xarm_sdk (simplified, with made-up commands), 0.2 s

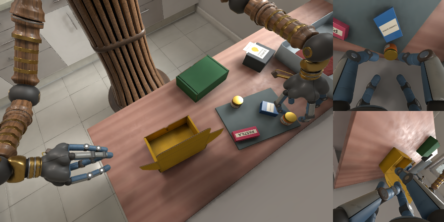R 719 -275 955, 9 74 -67, 8 67 74, 0, tips 0 28 160, 32 5 190, -1 37 191, -32 4 189. L 865 515 903, 31 9 -95, -86 44 -24, 74, tips 0 47 179, 47 0 179, 0 -47 179, -46 0 179. Base. Camera 960 -72 1575, -44 14 -89, 43 90 -8
right.set_servo_cartesian([718.5, -275.1, 955.4, 132.1, 0.0, 173.3])
right.set_gripper_position(0)
right.move_thumb(0.0, 27.8, 160.3)
right.move_index(32.0, 5.4, 189.6)
right.move_middle(-0.6, 37.0, 190.7)
right.move_ring(-32.2, 4.0, 189.4)
left.set_servo_cartesian([865.3, 515.5, 903.0, -165.7, 12.6, -114.0])
left.set_gripper_position(320)
left.move_thumb(0.0, 46.7, 178.9)
left.move_index(46.7, -0.1, 178.7)
left.move_middle(-0.1, -46.5, 178.8)
left.move_ring(-45.9, 0.3, 178.7)
base.move(0.0, 0.0, 0.0)

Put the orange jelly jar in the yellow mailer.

right.set_servo_cartesian([718.4, -275.0, 955.5, 132.1, -0.1, 173.3])
right.move_thumb(0.0, 27.8, 159.3)
right.move_index(32.1, 5.3, 189.6)
right.move_middle(-0.6, 32.3, 189.8)
right.move_ring(-32.9, 3.7, 189.3)
left.set_servo_cartesian([871.4, 521.6, 901.8, -165.7, 13.5, -112.0])
left.move_thumb(0.0, 46.9, 178.4)
left.move_index(47.2, -0.2, 178.7)
left.move_middle(-0.1, -46.8, 178.4)
left.move_ring(-46.3, 0.3, 178.8)
